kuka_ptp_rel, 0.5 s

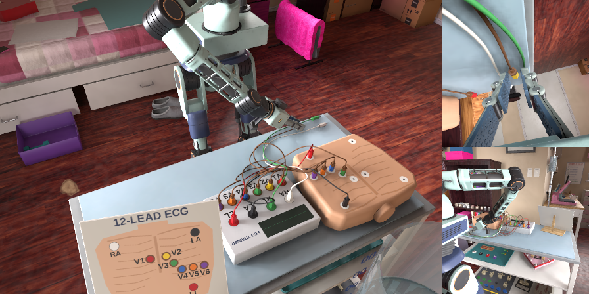R joints 55 82 43 116 -7 21 63, 388 138 33, -1 79 -62, -100 -1 0, 21. Torso joints 422. Base. Camera 1157 -542 860, -65 31 -69, 43 90 0

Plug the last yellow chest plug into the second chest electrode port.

PTP_REL {A1 0.27, A2 0.15, A3 0.01, A4 0.05, A5 -0.21, A6 -0.07, A7 -0.38}
GRIP(0.2)
